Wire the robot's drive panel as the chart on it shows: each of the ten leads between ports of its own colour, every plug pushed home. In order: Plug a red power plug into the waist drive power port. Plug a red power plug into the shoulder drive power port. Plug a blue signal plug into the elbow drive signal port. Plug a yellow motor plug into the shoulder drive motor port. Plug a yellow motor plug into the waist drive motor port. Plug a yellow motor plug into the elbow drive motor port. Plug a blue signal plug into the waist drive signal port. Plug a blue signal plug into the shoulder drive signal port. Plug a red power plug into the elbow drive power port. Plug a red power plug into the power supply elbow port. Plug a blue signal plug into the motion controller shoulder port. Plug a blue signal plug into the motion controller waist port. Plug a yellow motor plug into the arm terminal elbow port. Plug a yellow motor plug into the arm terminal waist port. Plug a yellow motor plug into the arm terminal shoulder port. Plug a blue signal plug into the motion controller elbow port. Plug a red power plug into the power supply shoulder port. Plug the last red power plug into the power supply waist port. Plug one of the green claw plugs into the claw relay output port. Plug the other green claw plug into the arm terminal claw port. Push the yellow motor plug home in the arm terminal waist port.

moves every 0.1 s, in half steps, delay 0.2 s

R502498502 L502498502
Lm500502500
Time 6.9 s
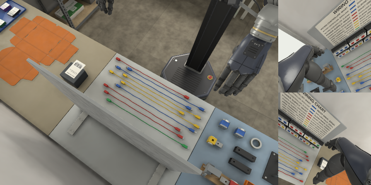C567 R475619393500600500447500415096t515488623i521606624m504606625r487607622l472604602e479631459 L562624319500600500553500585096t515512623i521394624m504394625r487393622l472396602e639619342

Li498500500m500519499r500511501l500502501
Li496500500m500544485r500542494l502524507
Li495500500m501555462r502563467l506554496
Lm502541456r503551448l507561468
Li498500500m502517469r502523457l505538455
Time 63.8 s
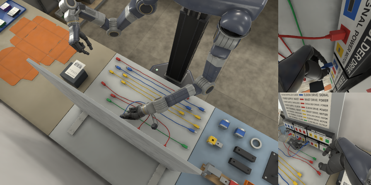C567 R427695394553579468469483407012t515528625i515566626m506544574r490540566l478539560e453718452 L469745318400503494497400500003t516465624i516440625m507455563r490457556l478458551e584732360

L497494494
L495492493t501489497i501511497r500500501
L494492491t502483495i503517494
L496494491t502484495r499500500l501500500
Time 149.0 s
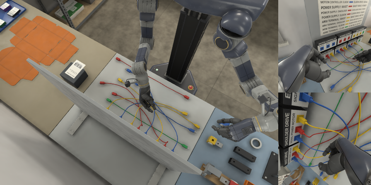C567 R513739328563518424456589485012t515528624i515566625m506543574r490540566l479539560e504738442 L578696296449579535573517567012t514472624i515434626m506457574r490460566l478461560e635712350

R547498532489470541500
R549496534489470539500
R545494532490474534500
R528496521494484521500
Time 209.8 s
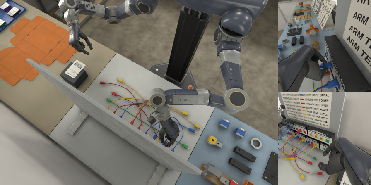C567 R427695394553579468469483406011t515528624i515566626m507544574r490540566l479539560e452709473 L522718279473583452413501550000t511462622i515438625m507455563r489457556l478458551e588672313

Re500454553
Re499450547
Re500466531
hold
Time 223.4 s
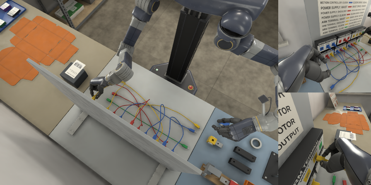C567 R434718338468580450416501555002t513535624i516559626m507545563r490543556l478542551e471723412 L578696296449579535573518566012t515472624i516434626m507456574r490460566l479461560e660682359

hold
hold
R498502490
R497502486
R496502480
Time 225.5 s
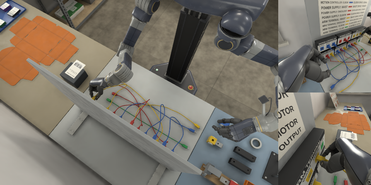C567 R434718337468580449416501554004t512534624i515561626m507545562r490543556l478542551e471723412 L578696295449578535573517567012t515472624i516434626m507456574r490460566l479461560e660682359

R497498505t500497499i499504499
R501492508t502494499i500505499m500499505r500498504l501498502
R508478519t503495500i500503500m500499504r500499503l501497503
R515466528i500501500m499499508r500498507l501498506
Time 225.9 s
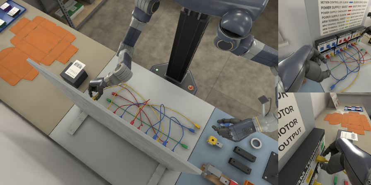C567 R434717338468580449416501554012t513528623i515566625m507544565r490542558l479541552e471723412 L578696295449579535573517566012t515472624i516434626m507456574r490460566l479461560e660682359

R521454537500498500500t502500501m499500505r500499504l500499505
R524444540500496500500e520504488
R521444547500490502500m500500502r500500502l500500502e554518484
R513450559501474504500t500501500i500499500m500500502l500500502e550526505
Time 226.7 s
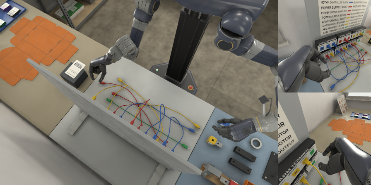C567 R439699357482578441404498528012t515528624i515566626m506544573r490541565l478539559e479729416 L578696296449578535573518566012t515472624i516434626m507456574r490460566l479461560e660681359

R482496544497450507500
R482496546497448507500e493510548
R482496546499448504500e483504540
R482494544497450505500e479498528
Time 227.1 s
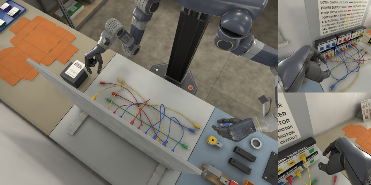C567 R435698368506578437402494484012t515528624i515566626m506544574r490540566l478539559e478732427 L578696295449578535573518566012t515472624i516434626m507456574r490460566l479461560e660682359

R482494544497450505500
R482496544497448507500
R483496542497448507500
R483494542499448504500
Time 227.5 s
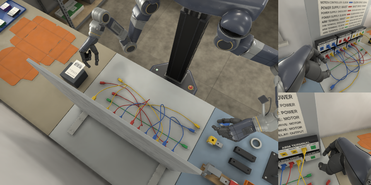C567 R432697376524577441413490452012t515528624i515566626m506544574r490540566l478539559e473731433 L578696296449578535573517566012t515472624i516434626m507456574r490460566l479461560e660682359

R483494542499448504500e452476525
R483494542497450505500e453474541
R485496539497454505500e455474545
R486496535499460504500e459474544
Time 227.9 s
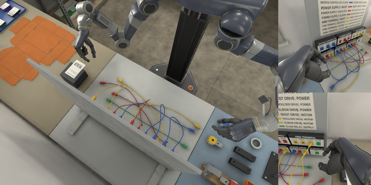C567 R429696386542578453439486422012t515528624i515566626m506544574r490540566l478539559e463726438 L578696295449579535573517566012t515472624i516434626m507456574r490460566l479461560e660681359

R489496530499464504500e463472541
R491496526498468502500e470474536
R491498520498476502500e476478527
R496498511498488502500
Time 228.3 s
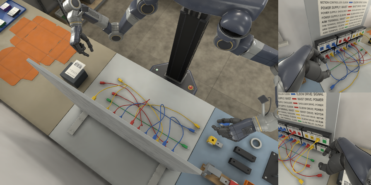C567 R427695393551578465464483408012t515528624i515566626m506544574r490540566l478539559e454720447 L578696296449579535573517566012t515472624i516434626m507456574r490460566l479461560e660682359

R501498504500496500500
hold
hold
hold
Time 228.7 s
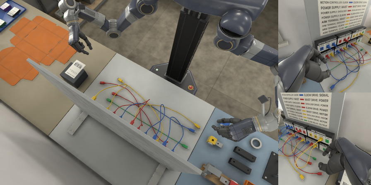C567 R426695394553579468469483406012t515528624i515566626m506544574r490540566l478539559e453718449 L578696296449579535573517566012t515472624i516434626m507456574r490460566l479461560e660682359

hold
R502500502
R502502502
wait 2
R500498502
B500493500
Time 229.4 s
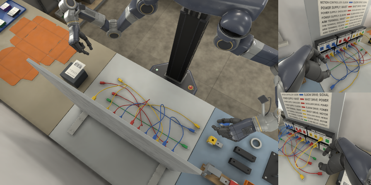C567 R426696394553579468469483406012t515528624i515566626m506544574r490540566l478539559e453719449 L578696296449579535573517566012t515472624i516434626m507456574r490460566l479461560e660682359

B499480500
L495496505500500498500 B499465500
B499453500
B499448500
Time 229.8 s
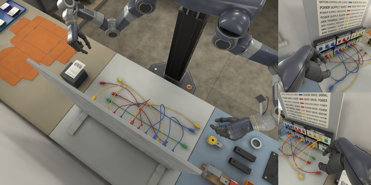C567 R421695398552579468469483406012t515528624i515566626m506544574r490540566l478539559e446718454 L572696299449578535573517567012t515472624i516434626m507456574r490460566l479461560e653681363

B498451500
B498459500
B499472500
B500488500
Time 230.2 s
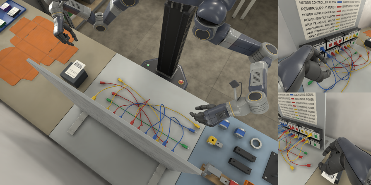C567 R400696411553578468469483407012t515528624i515566626m506544574r490540566l478539559e428718466 L552695313450579535573517566012t515472624i516434626m507456574r490460566l479461560e635681375

hold
hold
hold
hold
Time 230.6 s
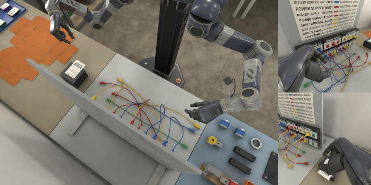C567 R400695411553579468469483406012t515528624i515566626m506544574r490540566l478539559e426719467 L551696313449579535573517567012t515472624i516434626m507456574r490460566l479461560e633681377

hold
hold
hold
hold
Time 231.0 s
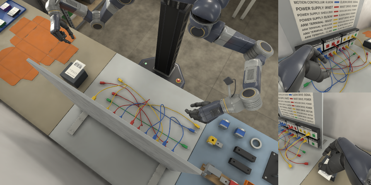C567 R399696412553579468469483406012t515528624i515566626m506544574r490540566l478539559e426718467 L551695314450579535573517566012t515472624i516434626m507456574r490460566l479461560e633681377

L474514525
L442530551502500498500e503514514
L423540569503498495500e503510514
L415544577504498497500e499510508
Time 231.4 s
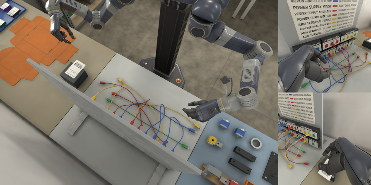C567 R399695412553579468469483406012t515528624i515566626m506544574r490540566l478539559e426719467 L545699319450579536573516567012t515472624i516434626m507456574r490460566l479461560e633683379

L413546579504498497500e498510500
L413546577504498497500e495502487
L413546577502498498500e489494472
L413548577501498496500
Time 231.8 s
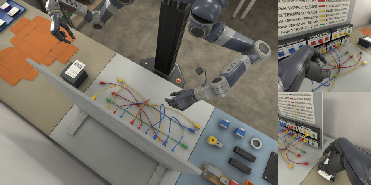C567 R399696412553579468469483406012t515528624i515566626m506544574r490540566l478539559e426719467 L525709336452579538572512568012t515472624i516434626m507456574r490460566l479461560e632684378

L413548579503498495500
L413546579504498497500
L413546579504498497500e433558437
L411546580
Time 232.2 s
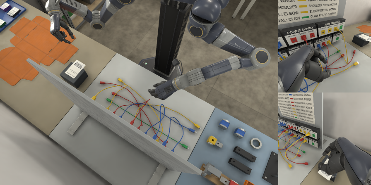C567 R399696412553579468469483406012t515528624i515566626m506544574r490540566l478539559e426718467 L505720353454580539572508569012t515472624i516434626m507456574r490460566l479461560e626684365

L412546575502496498500
L412546575501496496500
L412548575501496496500
L414548575501498496500e388586519
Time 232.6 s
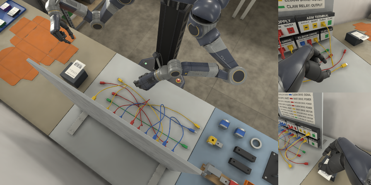C567 R399695412553579468469483406012t515528624i515566626m506544574r490540566l478539559e426719467 L482732373455580541571504570012t515472624i516434626m507456574r490460566l479461560e604708359

L419550568502498498500e399566525
L429552554502498498500
L456552524502498498500
L482548493
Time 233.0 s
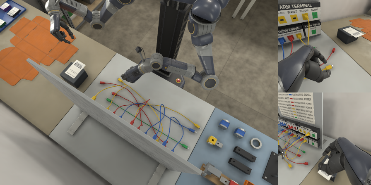C567 R399696412553579468469483406012t515528624i515566626m506544574r490540566l478539559e426719467 L467742386457580542571501571012t515472624i516434626m507456574r490460566l479461560e582724365

L497528486
hold
hold
hold
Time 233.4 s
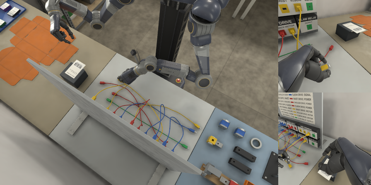C567 R399696412553579468469483406012t515528624i515566626m506544574r490540566l478539559e426719467 L464749385457580542570500571012t515472624i516434626m507456574r490460566l479461560e581726367

hold
hold
L504498497
L506498497
hold
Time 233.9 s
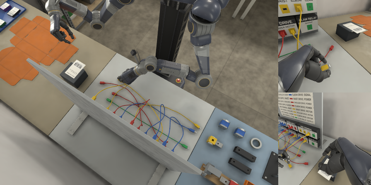C567 R399696412553579468469483406012t515528624i515566626m506544574r490540566l478539559e426719467 L464749385457580542570500571012t515472624i516434626m507456574r490460566l479461560e581726366

hold
hold
L499514492500496500500
L495530483502490500500
L495534485502490500500
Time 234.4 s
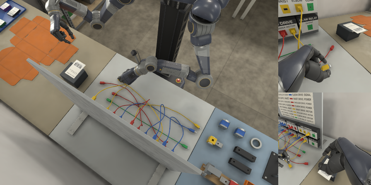C567 R399696412553579468469483406012t515528624i515566626m506544574r490540566l478539559e426719467 L464749384457580542570500572012t515472624i516434626m507456574r490460566l479461560e581726367

L496530489500494500500
L499524494
L501518496500498500500
L502514498
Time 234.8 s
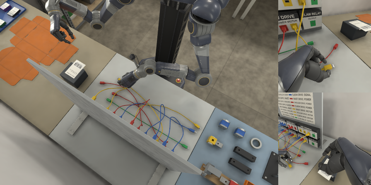C567 R399696412553579468469483406012t515528624i515566626m506544574r490540566l478539559e426719467 L463757381455580540566499576012t515472624i516434626m507456574r490460566l479461560e581728370

L502512500
hold
L502500502
Lt500496500i500505500
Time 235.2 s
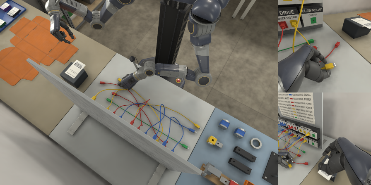C567 R399696412553579468469483406012t515528624i515566626m506544574r490540566l478539559e426719467 L463760380455580539565499576012t515472624i516434626m507456574r490460566l479461560e581728371

Lt500495500
Lt500495500i500506500
Lt500496500i501506500
Lt500499499i500503499
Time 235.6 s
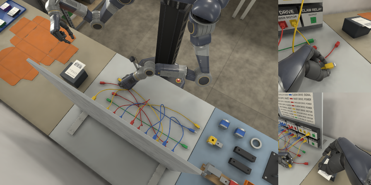C567 R399696412553579468469483406012t515528624i515566626m506544574r490540566l478539559e426719467 L463760380455580539565499576006t515468624i515439626m507456574r490460566l479461560e581728371

Lt501491498i502510497m500501499r500500499l500500499
Lt501484495i502516494m500500497r500500497l500500497
Lt502480494i503519493l501500497
Lm500500497r500500497
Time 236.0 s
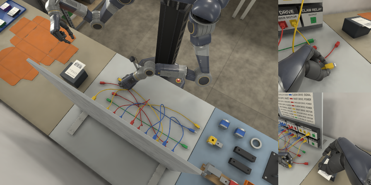C567 R399696412553579468469483406012t515528624i515566626m506544574r490540566l478539559e426719467 L463760380455580539565499576004t515467624i516441626m507456573r490460565l479461559e581728371

L502494500m500500497r500500497l501499497
L502486500m500500497
L502472502m500500497r500500497l500500498e496494489
L502464502m500500497r500499497l500500498e494494487
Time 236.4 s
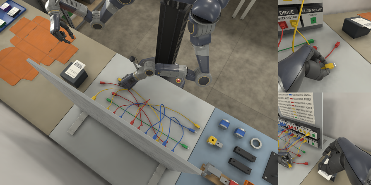C567 R399696412553579468469483406012t515528624i515566626m506544574r490540566l478539559e426719467 L463758380455580540565499576003t515467625i516441626m507456569r490460561l479460555e581728371

L502474500e496496491
Lm500500497r500499498l500499498e499498496
hold
Lm500500497r500499498l500499498
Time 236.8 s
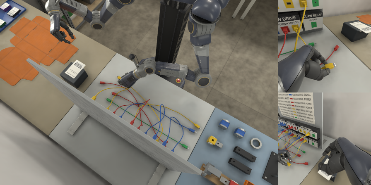C567 R399696412553579468469483406012t515528624i515566626m506544574r490540566l478539559e426718467 L463753380455580539565499576003t515467625i516441626m507456566r490459558l478460553e580727369

hold
hold
L501460496500490500500m500499499r500498499l500499500
L500422488500478500500e471512509
L498414476500464500500e453514511
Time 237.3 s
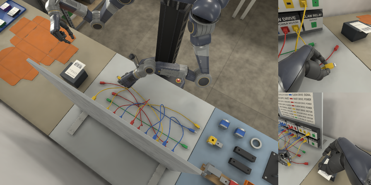C567 R399696412553579468469483406012t515528624i515566626m506544574r490540566l478539559e426718467 L462750380453580538563499578003t515467625i516441626m507455563r490458556l478459551e579728370

L493424465500454500500e438512507
L492444459500448500500e433506500
L490464457500446500500e433496490
L490474457498446500500e430488483
